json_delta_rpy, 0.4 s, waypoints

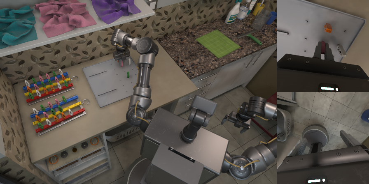R 387 -244 882, 0 0 -100, 0 -100 0, 110. L 483 605 897, 0 0 -100, 82 -57 0, 11. Base. Camera -390 67 1977, 53 23 -81, 47 -88 6

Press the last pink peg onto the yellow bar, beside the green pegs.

{"right": {"position": {"x": -0.2, "y": -0.2, "z": 0.1}}, "left": {"position": {"x": -139.3, "y": 28.8, "z": 23.1}, "rotation": {"roll": -0.3, "pitch": 0.1, "yaw": 25.0}, "grip": 0.00}}
